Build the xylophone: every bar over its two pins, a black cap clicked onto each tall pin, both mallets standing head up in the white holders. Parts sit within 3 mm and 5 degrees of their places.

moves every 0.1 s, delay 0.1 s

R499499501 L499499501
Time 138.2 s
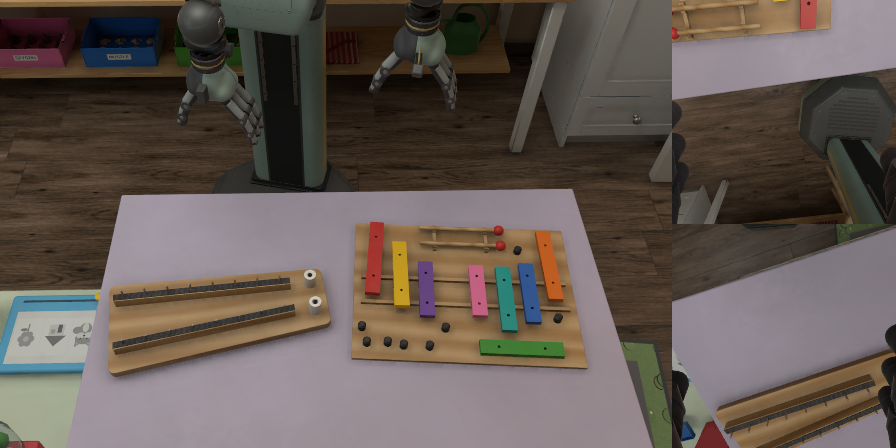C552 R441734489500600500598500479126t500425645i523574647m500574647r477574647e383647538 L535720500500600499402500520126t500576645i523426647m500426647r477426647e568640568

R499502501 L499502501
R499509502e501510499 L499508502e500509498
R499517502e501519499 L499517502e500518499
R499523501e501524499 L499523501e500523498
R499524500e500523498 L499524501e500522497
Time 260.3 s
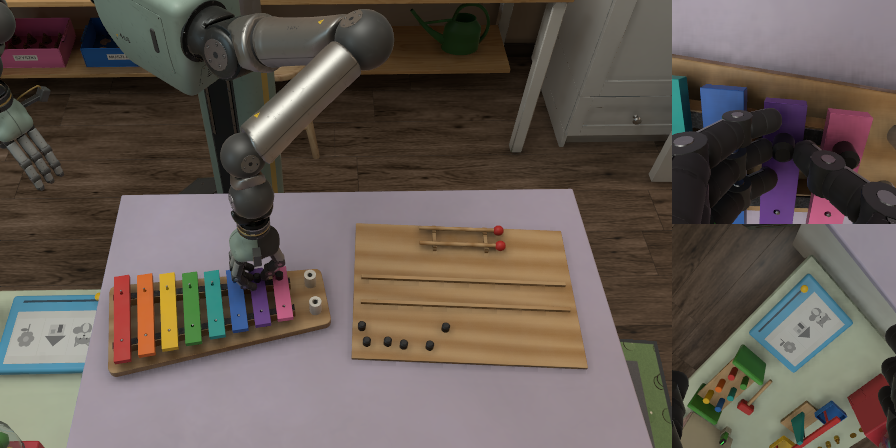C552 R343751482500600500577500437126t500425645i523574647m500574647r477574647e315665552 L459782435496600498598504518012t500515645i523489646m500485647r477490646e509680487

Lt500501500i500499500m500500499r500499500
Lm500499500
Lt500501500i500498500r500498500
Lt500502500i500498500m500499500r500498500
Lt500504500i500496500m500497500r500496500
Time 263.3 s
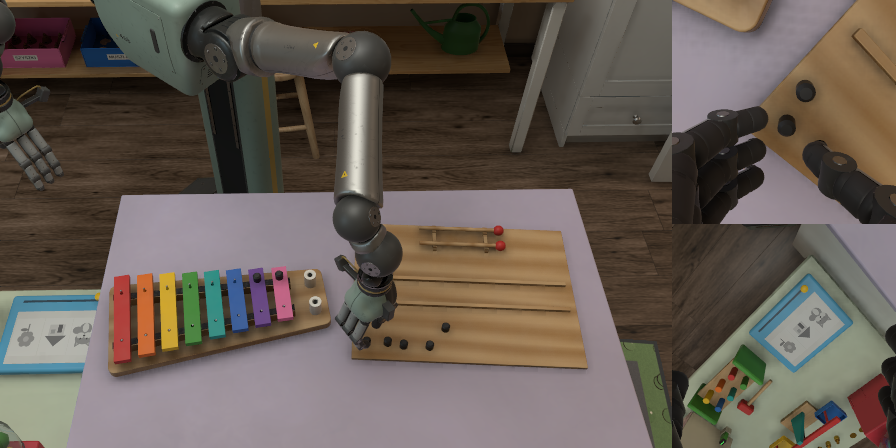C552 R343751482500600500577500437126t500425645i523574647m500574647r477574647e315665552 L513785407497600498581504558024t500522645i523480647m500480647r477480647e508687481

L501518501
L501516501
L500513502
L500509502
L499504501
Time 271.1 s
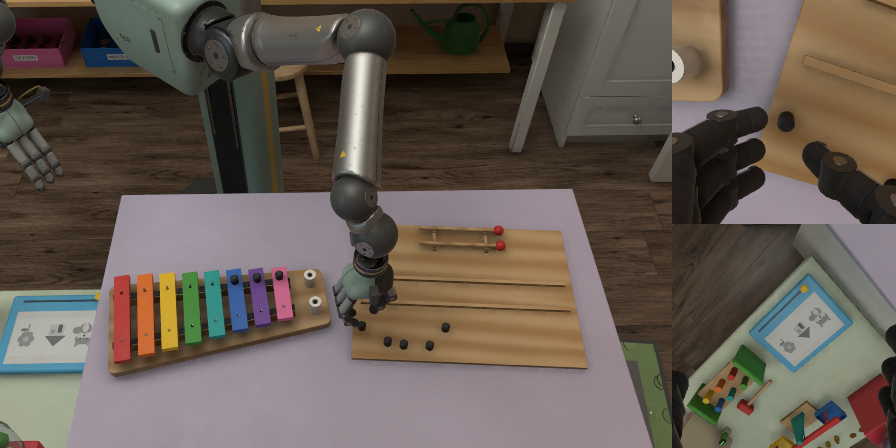C552 R343751482500600500577500437126t500425645i523574647m500574647r477574647e314665552 L511783416496600499598504519024t500522645i523480646m500480646r477481646e510681488

hold
hold
L500508501
L500517500500501500500
L499520501
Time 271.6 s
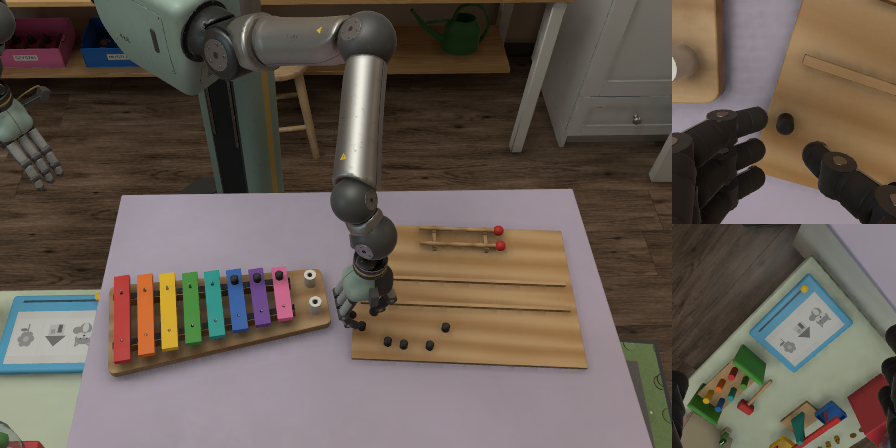C552 R343751482500600500577500437126t500425645i523574647m500574647r477574647e315665552 L511787416497600499598504518024t500522645i523480646m500480646r477481646e510683486

L499517501500500500500
L499512501
L500509502
L500505502
hold
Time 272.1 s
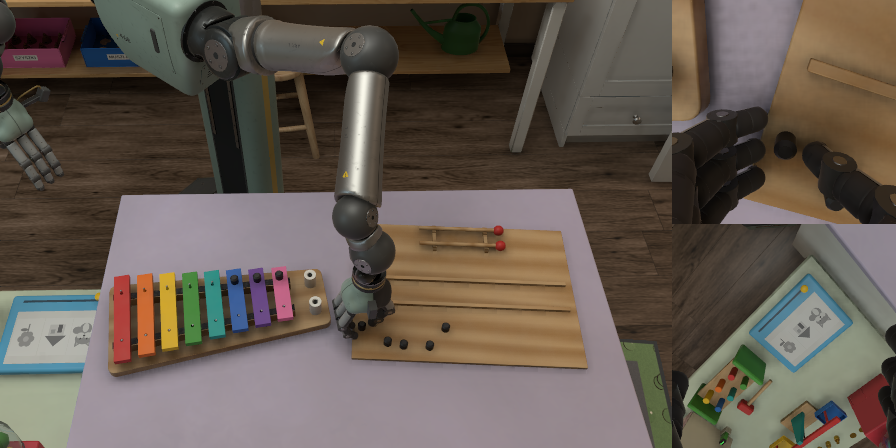C552 R343751482500600500577500437126t500425645i523574647m500574647r477574647e314665552 L511794416497600499598504518024t500522645i523480646m500480646r477481646e511687485

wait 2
Lt500497500i500503500m500503500r500503500
Lt500495500i500504500m500505500r500504500
Li500504500
Lt500495500i500504500m500505500r500504500
Lt500495500i500504500m500505500r500504500
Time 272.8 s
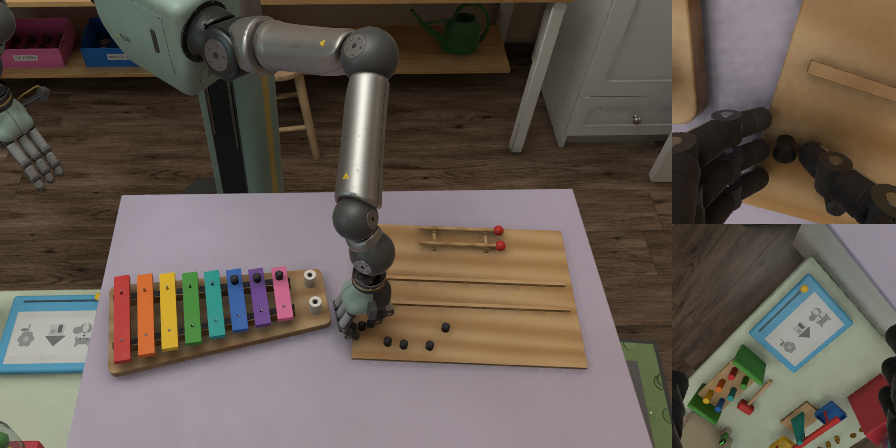C552 R343751482500600500577500437126t500425645i523574647m500574647r477574647e314665552 L511794416497600499598504518015t500517645i523484646m500484646r477484646e511687485

Lt500498499i500501500m500501500r500501500
Lt500495498i500502499m500502499r500501499
Lt500491497i500503499m500505498r500503499
L500494501t500491497
L500485501t500492497i500504499m500508497r500504499
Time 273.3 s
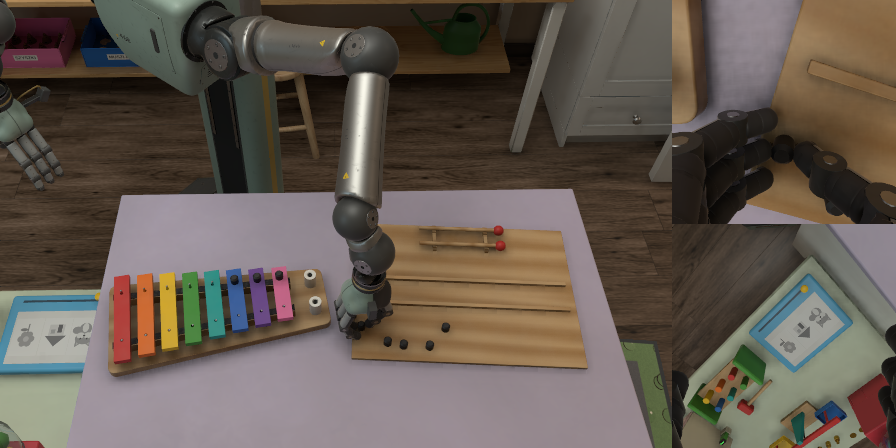C552 R343751482500600500577500437126t500425645i523574647m500574647r477574647e314665552 L511794416497600499598504518012t500513644i523488646m500484647r477488645e511687485

L497472502m500510497
L492462504
L480462506
L464472510i500501500r500501500
L453485513m500511496
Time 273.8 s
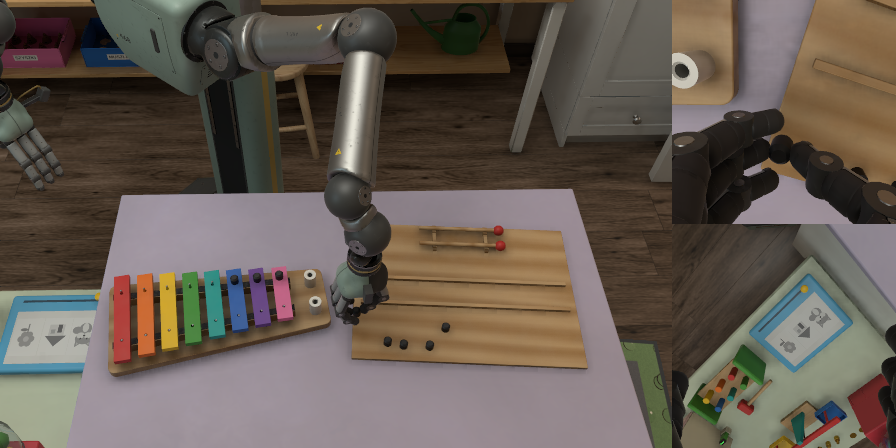C552 R343751482500600500577500437126t500425645i523574647m500574647r477574647e314665552 L504779417497600499598503518011t500512644i523491645m500484647r477491645e509678490

L449493513
L447497514e496499496
L446498514
L447497515500500500500
L447497515
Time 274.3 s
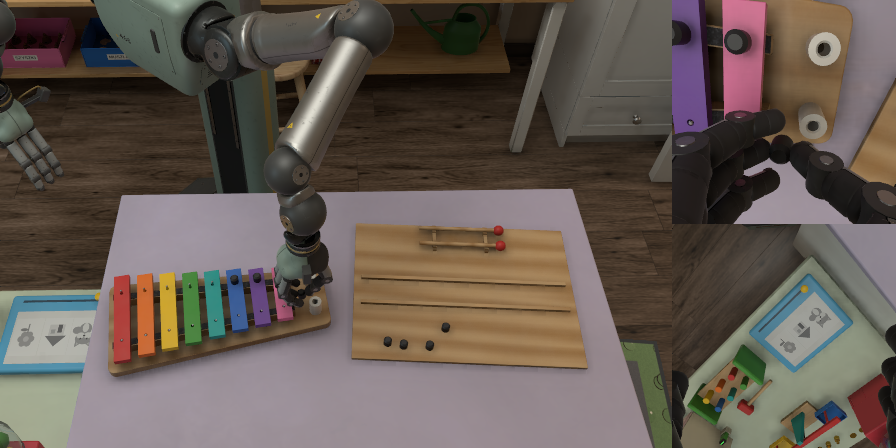C552 R343751482500600500577500437126t500425645i523574647m500574647r477574647e315665552 L473775424497600499598503518011t500513644i523491645m500484647r477491645e508678488

L448497514
L447497514
L448498514e484501480
L451498513e479497480
L459500511
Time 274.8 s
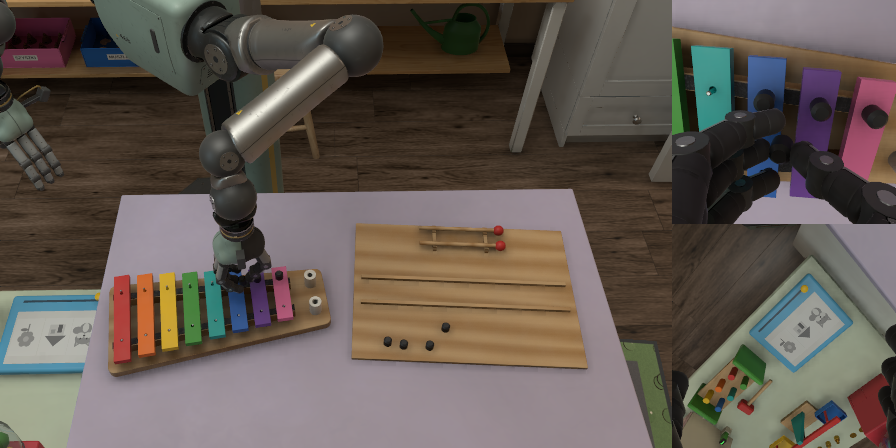C552 R343751482500600500577500437126t500425645i523574647m500574647r477574647e315665552 L448775431497600499598503519011t500513644i523491645m500484647r477491645e500678479

L472503508
L484504505
hold
hold
hold
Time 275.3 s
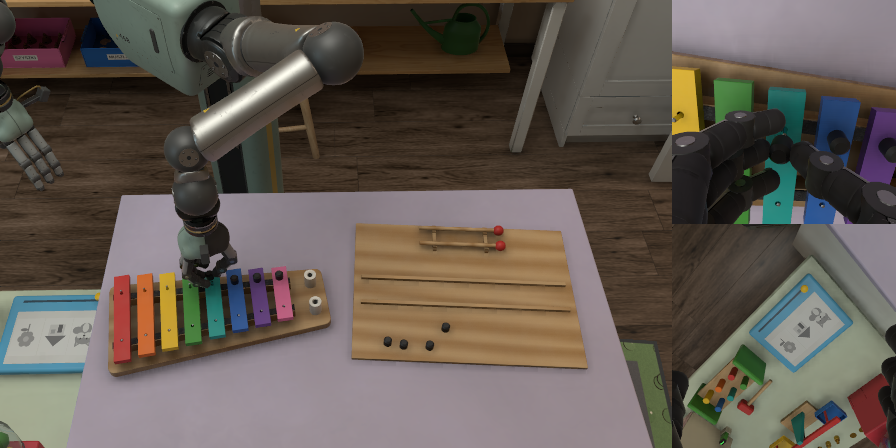C552 R343751482500600500577500437126t500425645i523574647m500574647r477574647e315665552 L437776433497600499598504518011t500513644i523491645m500484647r477491645e496678475

hold
L503503501498500507500
L504508501497500513500t500494499m500512496
L502510502498500510500
L500508502
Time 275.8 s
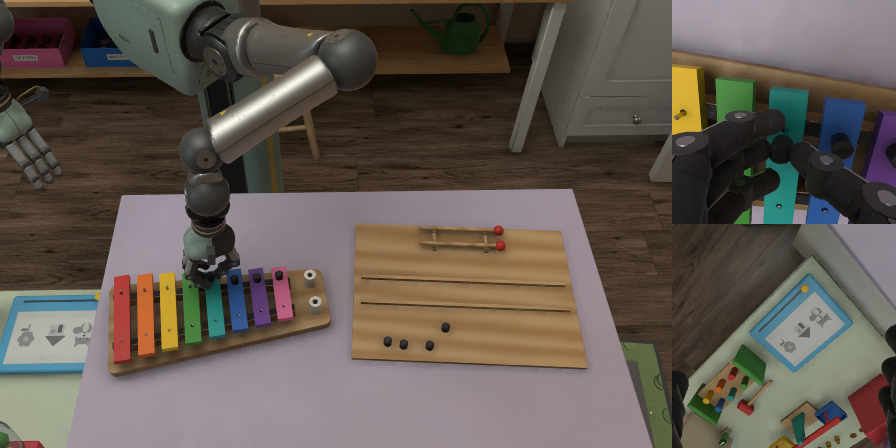C552 R343751482500600500577500437126t500425645i523574647m500574647r477574647e315665552 L438779433485599497597516518011t500513644i523491645m500484647r477491645e506688479

L499507502
L499506502t500494498m500510497
Lt500496498m500509497
L500500501t500497499i500499501m500508498r500499501
Lm500507498r500498501
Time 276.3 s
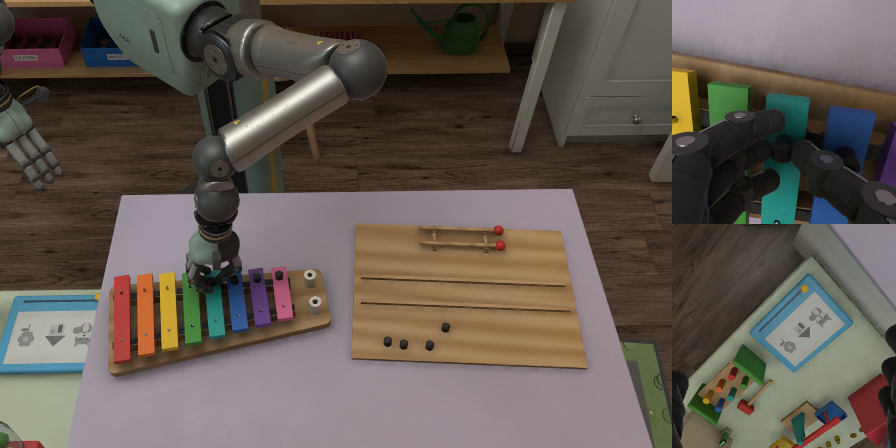C552 R343751482500600500577500437126t500425645i523574647m500574647r477574647e315665552 L438782433484599496597516518011t500514645i523491645m500485647r477491645e506689478

Lt500497499i500498501
Lt500498499i500499500m500505498
L500500501t500499500i500500499m500502500r500501500
Lt500500499i500501500m500499500r500501500
Lt500501500i500499500r500500499
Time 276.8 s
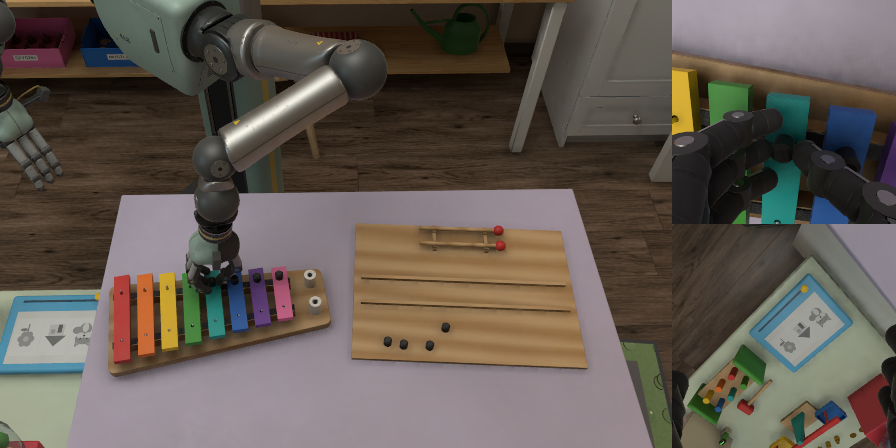C552 R343751482500600500577500437126t500425645i523574647m500574647r477574647e315665552 L437782433484599496597516518013t500514645i523490645m500484648r477490646e506689478

L500500502m500499500r500499500
Lt500502500i500498500m500499500r500498500
Lt500504500i500497500m500497499r500496500
Lt500507500i500493500m500494499r500492500
L501497501i500493501m500496499r500492501
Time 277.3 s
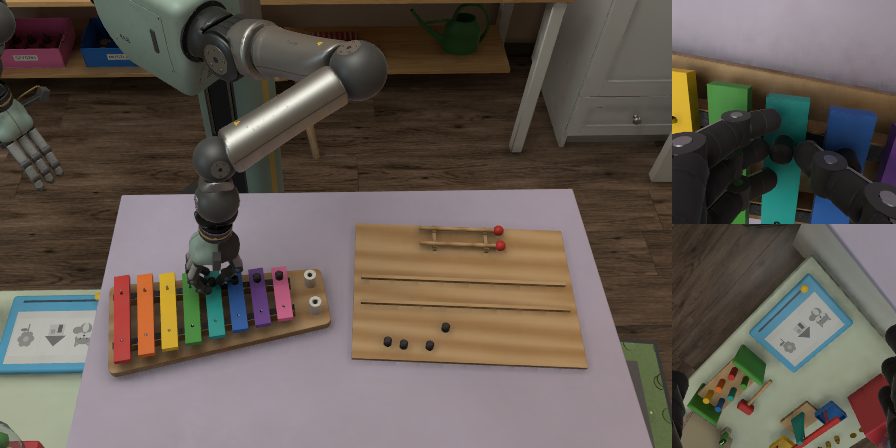C552 R343751482500600500577500437126t500425645i523574647m500574647r477574647e315665552 L437782433484599496597516518018t500517645i523488646m500482647r477488645e506689478

L501489501t500504500i500494501m500499500
L503481500i500496501m500501500
L516480496500498499500r500498501
L532484492501495498500
L544490488501492498500
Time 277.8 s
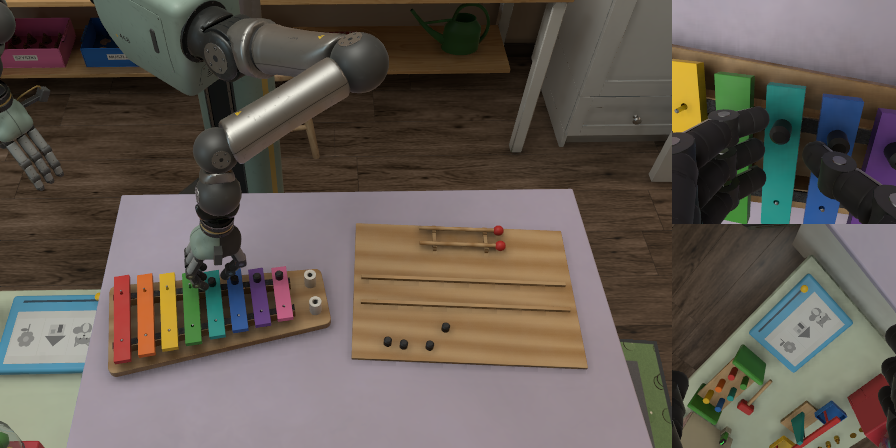C552 R343751482500600500577500437126t500425645i523574647m500574647r477574647e315665552 L442776431485599496597515520025t500522645i523481647m500479647r477481646e508685483

L549496486500491498500
L552499485500490498500
L551500486501491498500e502491510
L552500485501491497500
L551499485500490497500
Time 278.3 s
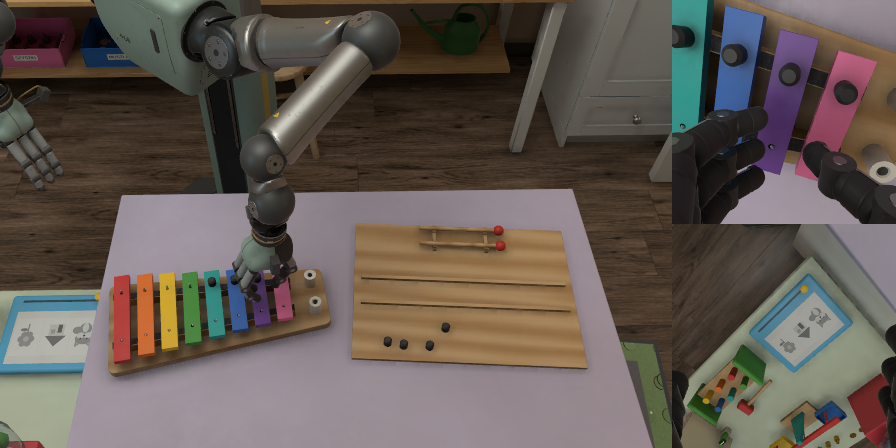C552 R343751482500600500577500437126t500425645i523574647m500574647r477574647e315665552 L470774423489599496592512537025t500522645i523481647m500480647r477480647e511681490

L551499485500490497500
L551499485501491497500
L551499486501491498500
L550500486501491498500
L551500485501490497500
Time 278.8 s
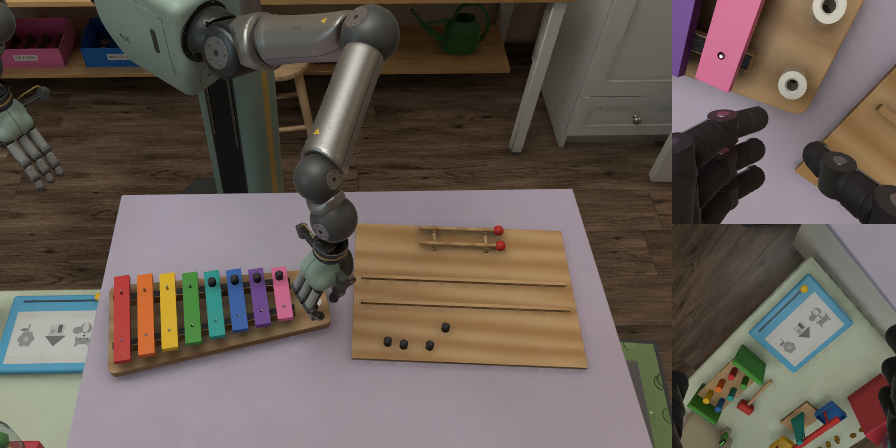C552 R343751482500600500577500437126t500425645i523574647m500574647r477574647e314665552 L500775414494600496584507554025t500522645i523481647m500480647r477480647e511681489

L551501485501490497500
L545507487501492498500
L538515490501494498500
L524519494
L510518498
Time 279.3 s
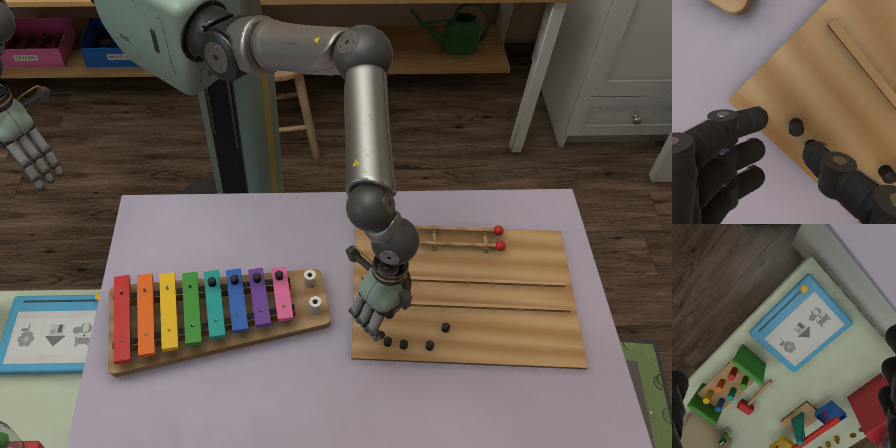C552 R343751482500600500577500437126t500425645i523574647m500574647r477574647e314665552 L522781407497600498576503565025t500522645i523480647m500480647r477480647e508688480

L502509501
L500502502
hold
hold
L499508502
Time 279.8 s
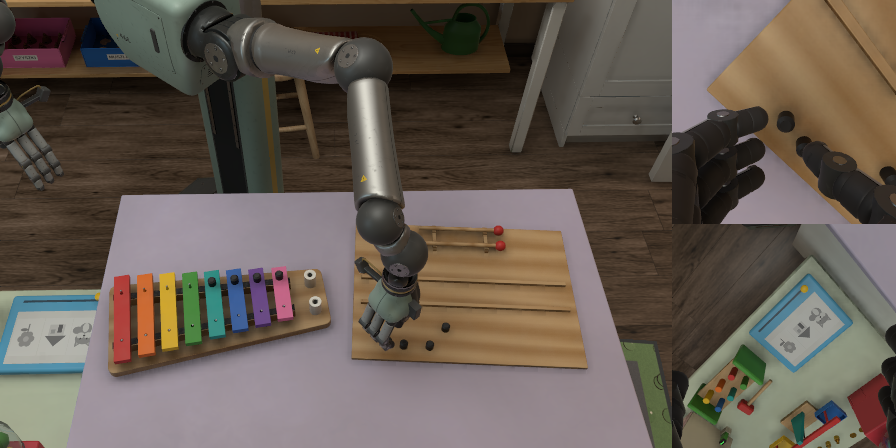C552 R343751482500600500577500437126t500425645i523574647m500574647r477574647e314665552 L523783407498600498576503565025t500522645i523480647m500480647r477480647e508689480

L499516502499499500500
L499519502
L500516502
L500513502
L500509502
